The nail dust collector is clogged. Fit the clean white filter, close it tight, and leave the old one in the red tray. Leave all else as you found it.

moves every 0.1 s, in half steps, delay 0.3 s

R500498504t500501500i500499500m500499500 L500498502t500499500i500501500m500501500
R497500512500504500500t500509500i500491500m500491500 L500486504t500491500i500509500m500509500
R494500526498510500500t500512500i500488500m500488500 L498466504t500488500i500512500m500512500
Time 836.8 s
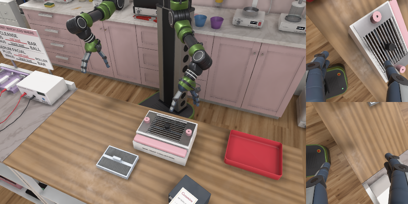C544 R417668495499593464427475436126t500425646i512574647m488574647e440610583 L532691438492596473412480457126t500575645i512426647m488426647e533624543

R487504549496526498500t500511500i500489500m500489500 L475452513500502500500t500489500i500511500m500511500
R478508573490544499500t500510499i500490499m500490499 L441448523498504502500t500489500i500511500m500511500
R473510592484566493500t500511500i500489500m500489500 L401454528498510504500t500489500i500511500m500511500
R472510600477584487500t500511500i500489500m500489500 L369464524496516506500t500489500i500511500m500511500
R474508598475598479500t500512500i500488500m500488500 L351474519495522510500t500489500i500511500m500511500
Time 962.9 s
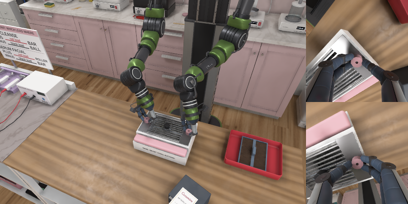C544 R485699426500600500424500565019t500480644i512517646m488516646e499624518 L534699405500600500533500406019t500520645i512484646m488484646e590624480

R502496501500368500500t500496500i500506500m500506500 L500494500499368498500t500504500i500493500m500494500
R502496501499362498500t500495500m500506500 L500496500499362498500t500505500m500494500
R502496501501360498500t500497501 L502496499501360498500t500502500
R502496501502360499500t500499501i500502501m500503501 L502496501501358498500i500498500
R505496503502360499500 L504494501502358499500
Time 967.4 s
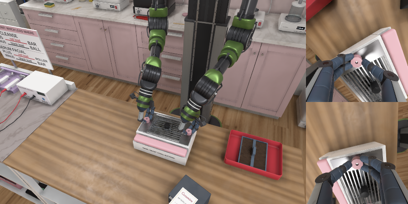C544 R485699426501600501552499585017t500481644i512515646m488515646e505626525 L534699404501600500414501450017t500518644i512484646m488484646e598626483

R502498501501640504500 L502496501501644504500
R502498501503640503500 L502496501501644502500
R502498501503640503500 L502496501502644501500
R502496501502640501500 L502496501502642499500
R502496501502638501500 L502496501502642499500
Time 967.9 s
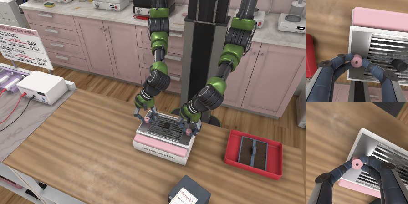C544 R485699426502600500599498512017t500481644i512515646m488515646e506623512 L534699405501600499407501538017t500518644i512484646m488484646e593623471

R502496501502638501500 L502496499502642499500
R502496501502638501500 L502496499504642499500
R502496501502640501500 L500496500503642497500
R502496501502640499500 L500496500501642498500
R502496499504640499500 L500496500501642498500
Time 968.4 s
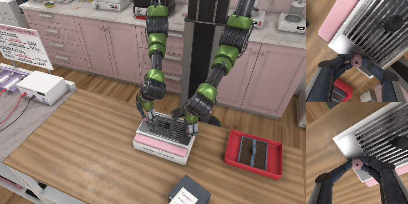C544 R485699426501600499562499421017t500481644i512515646m488515646e504615496 L534699405499600498487502599017t500518644i512484646m488484646e583616458

R500496500501640498500 L500496500501642498500
R500496500501640498500 L500496500499642498500i500521491
R500496500501640498500 L500496500499644498500
R500496500501640498500 L500496500499644498500
R500496500501640498500 L500496500499644496500
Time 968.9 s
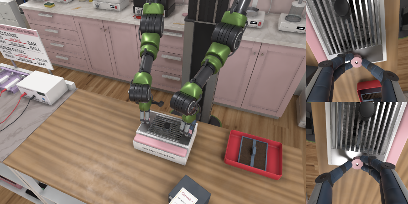C544 R485699426500600499473499404017t500481644i512515646m488515646e497610488 L534699405499600499573501568017t500518644i512484646m488484646e574611455

R501496502501640498500 L498496501497642497500
R501496502499640498500 L499496502497642497500
R501496502499640498500 L499496502498644499500
R501496502499638498500 L499496502498642499500
R501496502499628498500 L499496502498632499500
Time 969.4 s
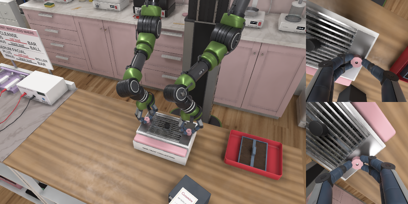C544 R485699426499600500410499455017t500481644i512515646m488515646e494615497 L534699405499600500599501490017t500518644i512484646m488484646e576616465

R501496502499614498500 L499496502496616499500
R501496502498580499500 L499496502496582499500
R501496504498546499500
R501496504
Lt500475488i500523490m500516493
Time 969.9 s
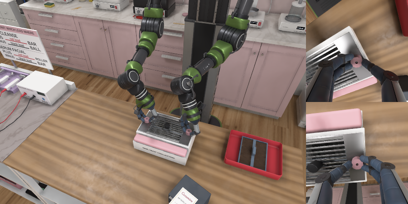C544 R485699426500600501411499546017t500481644i512515646m488516646e497622512 L534699404499600501549501413017t500518644i512484646m488484646e586623477

hold
Rt500527487i500481492m500478490
Rt500521491i500486494m500483493 Lt500481492i500518493m500512495
Rt500507497i500495498m500494498 Lt500493498i500506498m500504499
Rt500499500i500501500m500501500 Lt500501500i500499500m500499500
Rt500498500i500502500m500502500 Lt500502500i500498500m500498500
R501494504t500497500i500503500m500503500 L504494505t500503500i500497500m500497500
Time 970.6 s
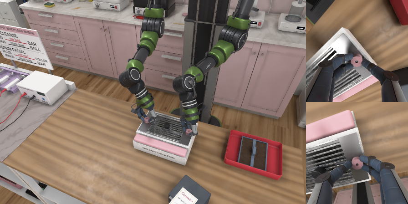C544 R485699426500600500418500557017t500481644i512514646m488516646e498623516 L534699404499600499536500407017t500519644i512483646m488486645e589624479

R501476502t500497500i500504500m500504500 L503476503t500503500i500496500m500496500
R502454506498502501500t500487500i500516500m500513500 L506456505t500513500i500487500m500484500
R498430523490498503500t500479500i500524500m500521500 L518430513493502504500t500523500i500480500m500476500
R494416550479496506500t500475500i500527500m500526500 L540416530482502511500t500525500i500475500m500472500
R490412586458492512500t500484500i500519500m500519500 L571412550461504524500t500516500m500481500
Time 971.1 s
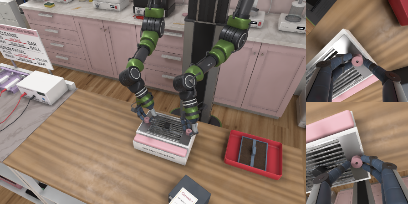C544 R485697426500600500418500558026t500476645i512519646m488520646e498624516 L534697405500600499536500407026t500524645i512479646m488482646e590624480

R488416616439488520500 L597416570443504533500
R486424631432486524500t500498501 L608424579438504537500
R487430627436488525500 L606430578441504534500
R488444603453492518500 L586444560457504525500
R488460574472496512500 L562458542473504516500
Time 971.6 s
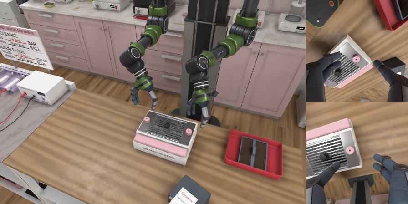C544 R483682438494597477416507553078t500452645i512547646m488547647e505627536 L544682411487597479535485408078t500549645i512453647m488453646e606628495

R491476542 L536476523
R493488521495498504500
hold
L503498503
hold
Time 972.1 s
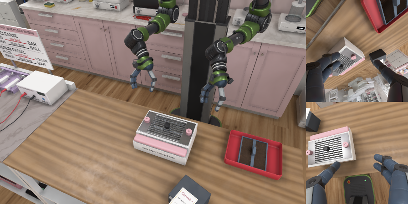C544 R482673455486587453412511547079t500451646i512548646m488547647e519625561 L559673421473587458537469412079t500549645i512452646m488453646e630623517

hold
hold
hold
hold
hold
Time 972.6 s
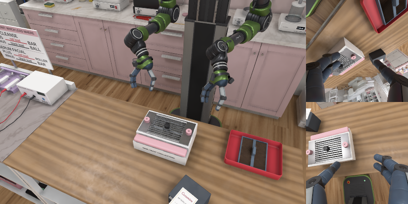C544 R481672455486587452412511546079t500451646i512548646m488547647e520624562 L559673421473587458537469412079t500549645i512452646m488453646e631622518

hold
hold
hold
hold
hold
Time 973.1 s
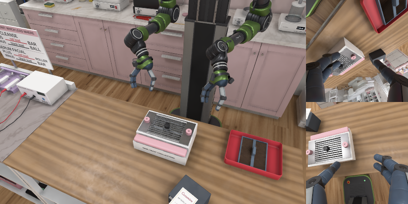C544 R481672455486587452412511546079t500451646i512548646m488547647e520624562 L559673421473587458536469412079t500549645i512452646m488453646e631622518

hold
hold
hold
hold
hold
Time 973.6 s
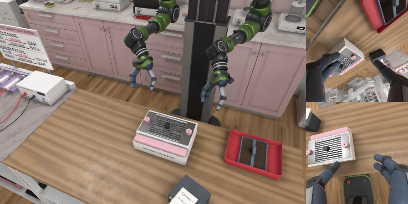C544 R481672455486587452412511546079t500451646i512548646m488547647e520624562 L559673421473587458537469412079t500549645i512452646m488453646e631622518

done
